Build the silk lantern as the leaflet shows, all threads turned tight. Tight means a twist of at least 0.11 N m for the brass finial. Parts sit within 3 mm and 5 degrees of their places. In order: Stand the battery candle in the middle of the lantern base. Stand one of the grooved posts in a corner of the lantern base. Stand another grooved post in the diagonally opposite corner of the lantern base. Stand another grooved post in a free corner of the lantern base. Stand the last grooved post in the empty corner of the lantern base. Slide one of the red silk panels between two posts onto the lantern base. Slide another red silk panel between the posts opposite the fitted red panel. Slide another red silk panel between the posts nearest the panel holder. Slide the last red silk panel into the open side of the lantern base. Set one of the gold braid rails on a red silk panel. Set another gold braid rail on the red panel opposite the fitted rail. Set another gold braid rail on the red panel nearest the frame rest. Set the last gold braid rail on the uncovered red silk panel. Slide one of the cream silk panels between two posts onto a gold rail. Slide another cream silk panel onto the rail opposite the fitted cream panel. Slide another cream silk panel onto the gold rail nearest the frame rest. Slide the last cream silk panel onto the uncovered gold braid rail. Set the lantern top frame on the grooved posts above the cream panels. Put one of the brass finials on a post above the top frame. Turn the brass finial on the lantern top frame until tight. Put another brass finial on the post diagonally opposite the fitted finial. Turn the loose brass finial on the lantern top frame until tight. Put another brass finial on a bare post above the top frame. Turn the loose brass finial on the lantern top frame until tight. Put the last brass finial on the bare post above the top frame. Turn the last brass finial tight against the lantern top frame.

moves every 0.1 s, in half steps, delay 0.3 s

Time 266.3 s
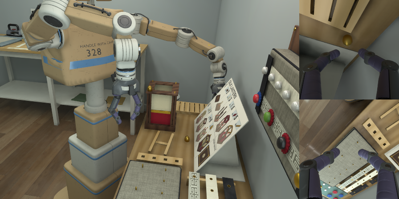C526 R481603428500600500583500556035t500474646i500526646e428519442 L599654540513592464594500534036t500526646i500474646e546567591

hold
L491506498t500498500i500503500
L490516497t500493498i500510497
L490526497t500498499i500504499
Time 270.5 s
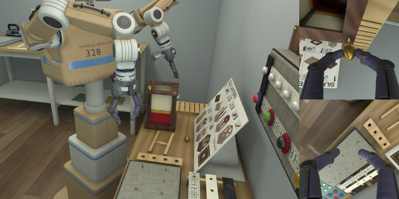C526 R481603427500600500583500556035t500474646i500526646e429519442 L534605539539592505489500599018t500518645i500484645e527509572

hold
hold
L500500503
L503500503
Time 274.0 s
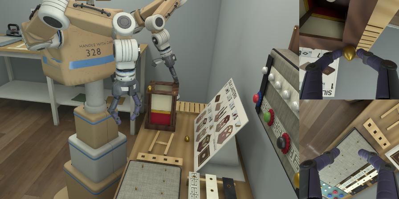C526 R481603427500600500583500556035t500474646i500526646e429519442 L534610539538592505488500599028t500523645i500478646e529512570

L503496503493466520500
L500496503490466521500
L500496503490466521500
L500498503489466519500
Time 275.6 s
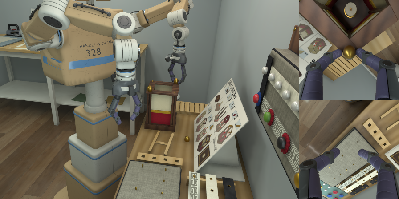C526 R481603427500600500583500556035t500474646i500526646e429519442 L535610540500600500432500574023t500520646i500481647e540519590

Lt500486493i500522489
Lt500483493i500524489
hold
hold
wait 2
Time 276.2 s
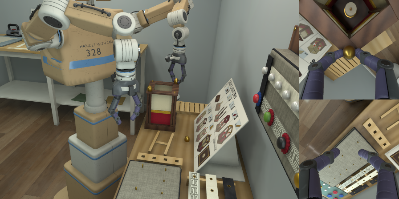C526 R481603427500600500583500556035t500474646i500526646e429519442 L535610540500600500432500574018t500518646i500483646e540519590

L494496500
hold
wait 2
L499496502500548500500e492488491
L499496502500598500500
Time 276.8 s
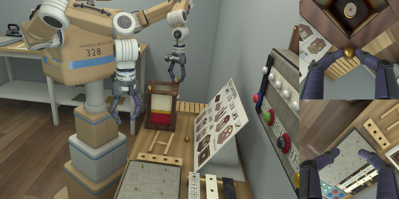C526 R481603427500600500583500556035t500474646i500526646e429519442 L535610540500600500432500574018t500518646i500483646e540519590

L497496503500622500500
L496496502500624500500
L499496502500624500500e491486492
L499496502500622500500
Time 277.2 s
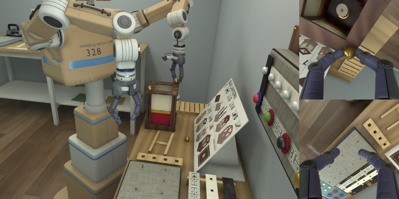C526 R481603427500600500583500556035t500474646i500526646e429519442 L535610540500600500481500598018t500518646i500483646e539517590

L499494502498622499500e500502497
L497496503500622500500
L497496503500624500500
L499494502500626500500
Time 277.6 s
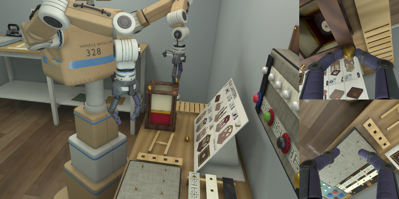C526 R481603427500600500583500556035t500474646i500526646e429519442 L535610540500600500563500578018t500517646i500483646e538515589

L499496502498626499500e501504496
L499496502498624499500
L499496502500622500500
L499494502500626500500e501504493
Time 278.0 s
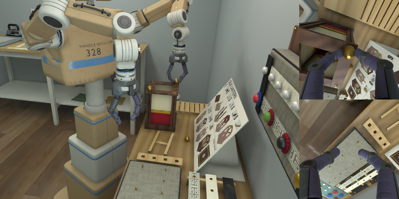C526 R481603427500600500583500556035t500474646i500526646e429519442 L535610540500600500600500499018t500517646i500483646e538515589

L499494502500626500500
L499496502498622499500
L499496502498626499500e498500496
L499494502498626499500
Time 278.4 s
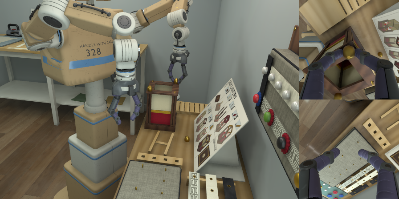C526 R481603427500600500583500556035t500474646i500526646e429519442 L535610540499600500564501423018t500517646i500483646e538516589

L499494502500624500500
L497496500500626500500
L497496500500622500500e504508495
L497494500500622500500
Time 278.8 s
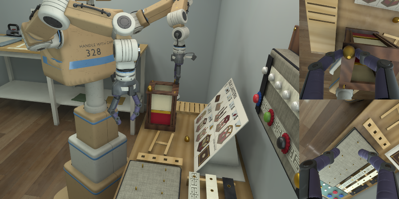C526 R481603427500600500583500556035t500474646i500526646e429519442 L535610540500600500480500402018t500517646i500483646e538515589

L497494503500624500500
L496494502498626499500t500488495i500518493
L496496502500624500500t500496499i500506498
L496496502500616500500t500501500i500499500
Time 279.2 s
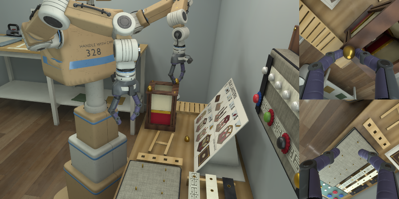C526 R481603427500600500583500556035t500474646i500526646e429519442 L535610540500600501412500453018t500517646i500483646e538515589

L497496500500574500500t500503500i500497500e492490494
L499496502500524500500t500505500i500496500
L497496500500460500500
L497498503500410500500
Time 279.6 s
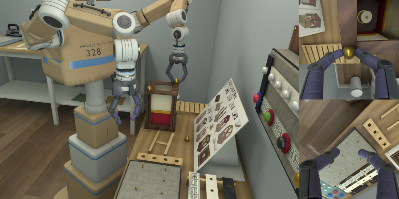C526 R481603427500600500583500556035t500474646i500526646e429519442 L535610540500600500403500526022t500520646i500481647e536513588

L497498503500388500500
L499498502500384500500i500499500
L497496500500382500500e507510498
L497498500500384500500
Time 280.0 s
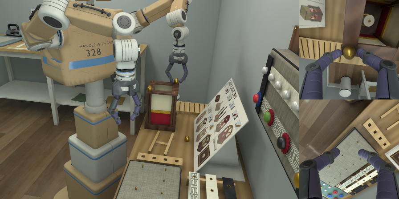C526 R481603427500600500583500556035t500474646i500526646e429519442 L535610540500600500403500477029t500523646i500478647e537515589

L497498500500382500500
L497498503500384500500
L497498503501384498500e504510498
L497496500501382498500
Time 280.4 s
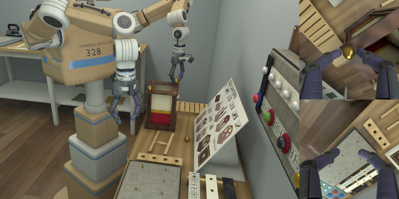C526 R481603427500600500583500556035t500474646i500526646e429519442 L535610540499600500452500412030t500523646i500477647e539517589

L497498500500382500500
L497498500500380500500
L497498503500382500500e504508498
L497496500500384500500
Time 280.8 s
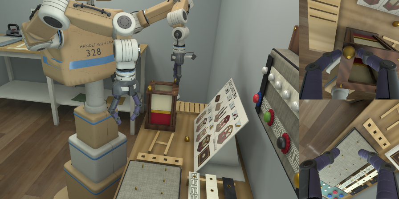C526 R481603427500600500583500556035t500474646i500526646e429519442 L535610539499600500532500405030t500523646i500477647e540520590

L496496502501386498500
L496498502501382498500e498500493
L497498500500384500500
L497498500500382500500e500500497
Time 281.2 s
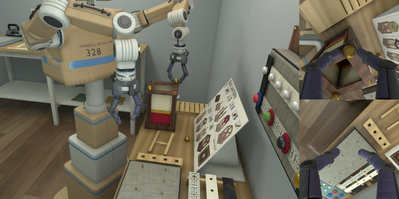C526 R481603427500600500583500556035t500474646i500526646e429519442 L535610540500600500592500461030t500523646i500477647e541521590

L499498502500382500500
L499496502500382500500e497494495
L497496500500382500500
L497496500500384500500e500500494
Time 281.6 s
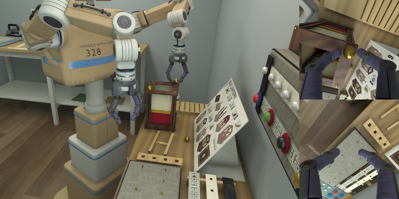C526 R481603427500600500583500556035t500474646i500526646e429519442 L535610540500600500591500541030t500523646i500477647e541521590

L496498502500382500500
L499498502500382500500e497496495
L499498502500384500500
L497496500500384500500t500494500i500506500e500502494
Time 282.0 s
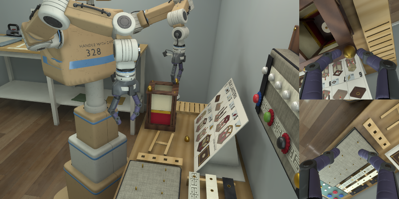C526 R481603427500600500583500556035t500474646i500526646e429519442 L535610540500600500530500595030t500523646i500477647e541521590

L496498502500384500500
L497498503501390498500t500494500
L499498502500430500500t500498499i500502499
L497498500500472500500t500493497i500510496
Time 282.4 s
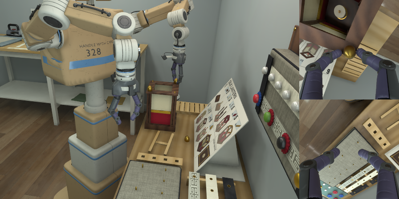C526 R481603427500600500583500556035t500474646i500526646e429519442 L535610540500600500450500587023t500520646i500480647e541521590

Lt500487495i500519492
Lt500483493i500524489
L496496502498510499500
L496496502498548499500e494490495
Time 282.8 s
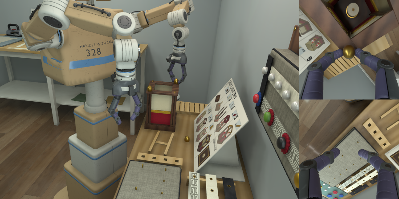C526 R481603427500600500583500556035t500474646i500526646e429519442 L535610540500600500425500566019t500518646i500482646e542523590

L497496500500588500500i500524490
L497496500500612500500
L497496500500614500500
L499496502500616500500e494488495
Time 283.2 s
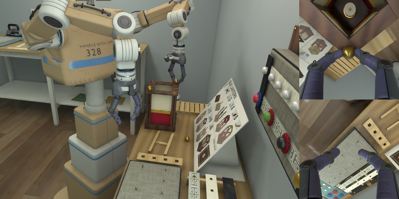C526 R481603427500600500583500556035t500474646i500526646e429519442 L535610540500600500450500587018t500517646i500482646e541521590

L499496502500618500500
L496496502500618500500
L496496502500616500500e492488494
L496496502500614500500
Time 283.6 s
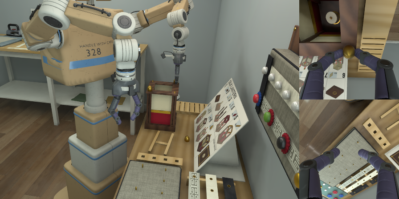C526 R481603427500600500583500556035t500474646i500526646e429519442 L535610540500600500530500595018t500517646i500482646e540519590

L497496503500618500500
L499496502500618500500
L499496502500618500500e492488494
L499496502498618499500
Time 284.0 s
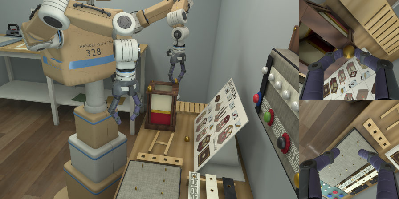C526 R481603427500600500583500556035t500474646i500526646e429519442 L535610540500600500590500543018t500517646i500482646e539517590

L497496503498616499500e500502494
L497498503500616500500
L499498502500616500500
L499496502500618500500
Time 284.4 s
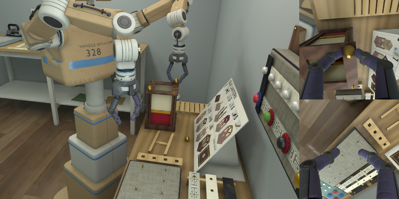C526 R481603427500600500583500556035t500474646i500526646e429519442 L535610540500600500592500461018t500517646i500483646e538515589

L499496502500618500500e503506497
L499496502500618500500
L499498502500618500500
L499496502498616499500e503504497
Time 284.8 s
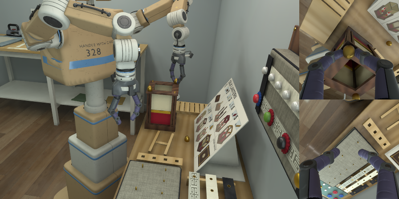C526 R481603427500600500583500556035t500474646i500526646e429519442 L535610540499600500534500406018t500517646i500483646e538515589

L496496502498616499500
L499496502500616500500
L499496502500618500500
L497496500500614500500e503506497
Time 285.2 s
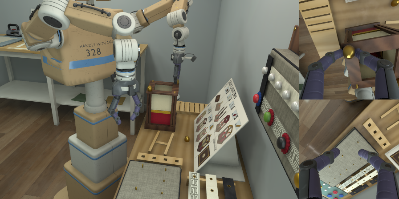C526 R481603427500600500583500556035t500474646i500526646e429519442 L535610540500600500454500411018t500517646i500483646e538516589

L497496500500614500500t500488496i500518493
L497496500500618500500t500496499i500506498
L497496500500612500500t500501500i500499500
L496496502500572500500t500503500i500497500
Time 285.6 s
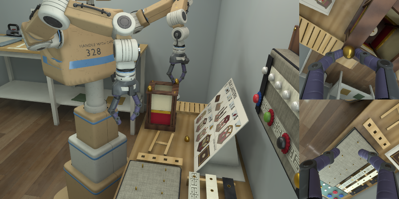C526 R481603427500600500583500556035t500474646i500526646e429519442 L535610540500600500404500474018t500517646i500483646e538516589

L497498503500520500500t500504500i500496500
L499498502500458500500
L499498502500412500500t500502500e503508497
L497498500500388500500
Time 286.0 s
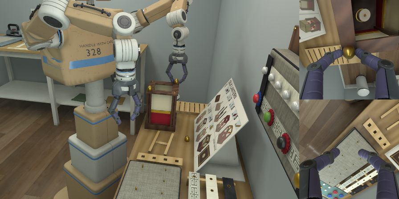C526 R481603427500600500583500556035t500474646i500526646e429519442 L535610540500600500403500525024t500521646i500480647e537515589

L497496500500382500500t500501500
L496496502500384500500
L497498503500382500500t500501500e506510500
L497498503500382500500
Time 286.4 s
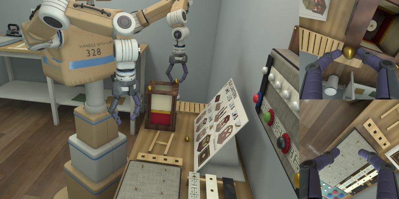C526 R481603427500600500583500556035t500474646i500526646e429519442 L535610540500600500410500456028t500522646i500478647e538517589

L497496500501382498500
L497498500501382498500
L497498500500384500500
L499498502500386500500e504510498
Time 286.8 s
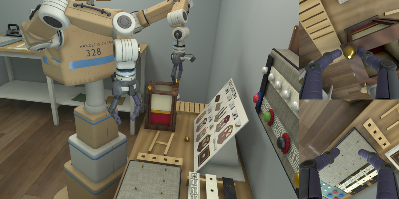C526 R481603427500600500583500556035t500474646i500526646e429519442 L535610540500600500473500404029t500523646i500478647e540519590

L496498502500384500500
L496498502501384498500e501504496
L497498500501382498500e498496493
L497496500500384500500
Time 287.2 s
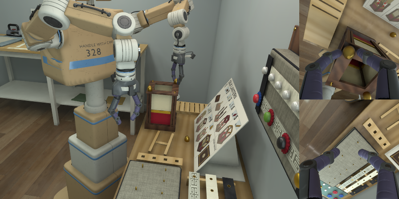C526 R481603427500600500583500556035t500474646i500526646e429519442 L535610540499600500552500415029t500523646i500478647e541521590

L499496502500382500500
L497498503500384500500e501504498
L499498502500384500500e494490495
L497498500500384500500
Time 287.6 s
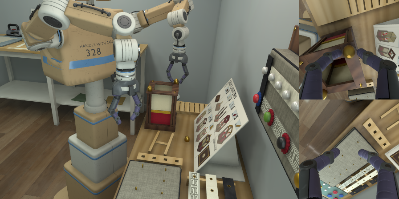C526 R481603427500600500583500556035t500474646i500526646e429519442 L535610540499600500598501482029t500523646i500478647e541522590

L497496500500382500500
L496498502500382500500e504510495
L499498502500382500500e497494495
L499498502500382500500
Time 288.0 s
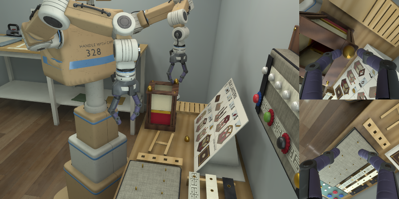C526 R481603427500600500583500556035t500474646i500526646e429519442 L535610540500600500580500560029t500523646i500478647e541522590

L497496500500384500500e500502497
L496498502500382500500
L496496502500382500500t500494500i500505500e501502496
L496496502500384500500
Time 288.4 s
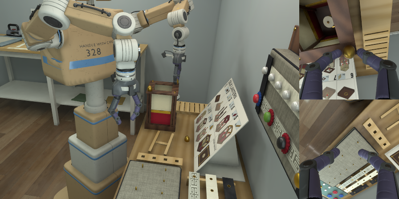C526 R481603427500600500583500556035t500474646i500526646e429519442 L535610540500600500509500600029t500523646i500478647e541521590

L499498502500390500500t500494500i500505500
L499498502500426500500t500499499i500502499e501506496
Lt500493497i500510496
Lt500487495i500519492
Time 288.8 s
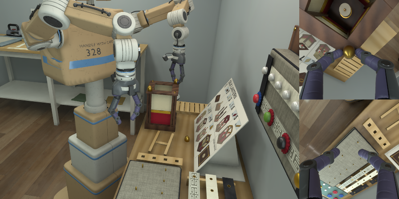C526 R481603427500600500583500556035t500474646i500526646e429519442 L535610540500600500433500575022t500519647i500481647e542523590

Lt500483493i500524489
L496498502498508499500i500523490
L497496500498546499500i500524490
L497496500500588500500
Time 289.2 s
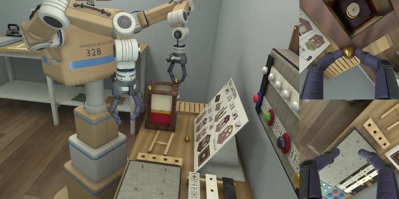C526 R481603427500600500583500556035t500474646i500526646e429519442 L535610540500600500425500566018t500517646i500482646e541522590

L497496500500610500500e494490492
L497496500500616500500
L497496500500618500500
L497498500500618500500e494490492
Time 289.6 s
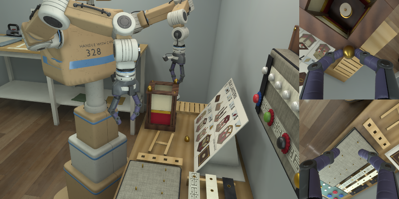C526 R481603427500600500583500556035t500474646i500526646e429519442 L535610540500600499467500594018t500517646i500483646e541521590

L496496502500618500500
L496496502500616500500
L496498502500616500500
L497498500500618500500e492486491
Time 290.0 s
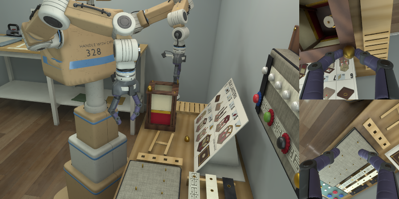C526 R481603427500600500583500556035t500474646i500526646e429519442 L535610540499600500548501588018t500517646i500483646e540519590

L497496500500618500500
L499496502498614499500
L497498503498618499500
L497496503500618500500e500502494
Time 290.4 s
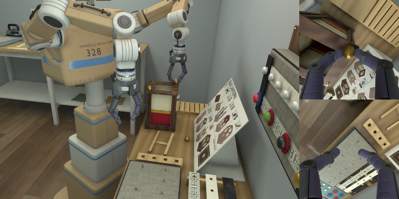C526 R481603427500600500583500556035t500474646i500526646e429519442 L535610539499600500597501524018t500517646i500483646e538516589

L497496503500618500500
L497496500500614500500
L497496500500616500500
L499496502500618500500e501504496
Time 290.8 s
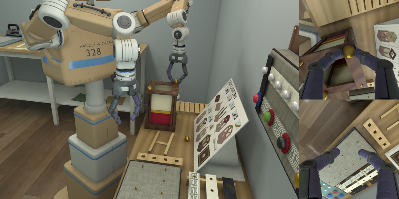C526 R481603427500600500583500556035t500474646i500526646e429519442 L535610540499600500583501444018t500517646i500483646e538516589

L497496503498620499500
L497496503498618499500
L499496502500618500500e501502496
L499496502500616500500
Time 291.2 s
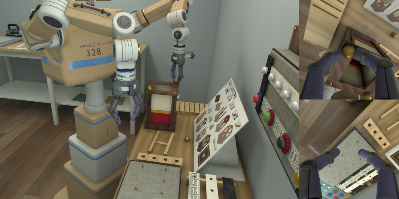C526 R481603427500600500583500556035t500474646i500526646e429519442 L535610540500600501515501401018t500517646i500483646e538516589

L499496502500616500500
L499496502500616500500
L497496500500616500500e504506498
L497496500500618500500t500488496i500518493
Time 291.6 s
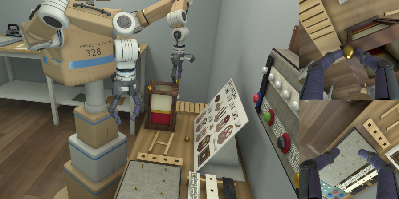C526 R481603427500600500583500556035t500474646i500526646e429519442 L535610540500600501436501423018t500517646i500483646e538515589

L499496502500616500500t500496499i500506498
L499496502500610500500t500501500i500499500
L496496502500570500500t500503500i500497500
L496496502500522500500t500504500i500496500
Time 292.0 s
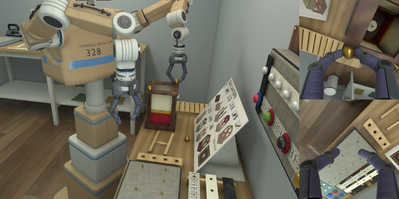C526 R481603427500600500583500556035t500474646i500526646e429519442 L535610540501600500400501495019t500518646i500482646e538515589

L497498500500458500500
L499498502500410500500
L499498502500386500500t500501500e504510498
L497496500500384500500t500501500i500499500
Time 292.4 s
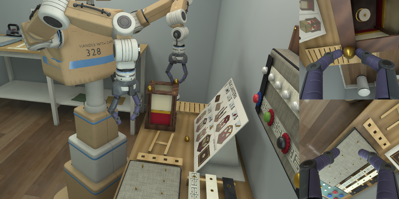C526 R481603427500600500583500556035t500474646i500526646e429519442 L535610540501600500401501514027t500522646i500479647e538515589

L496496502500382500500
L496498502498380499500
L499498502501382498500
L499498502500382500500e504510495
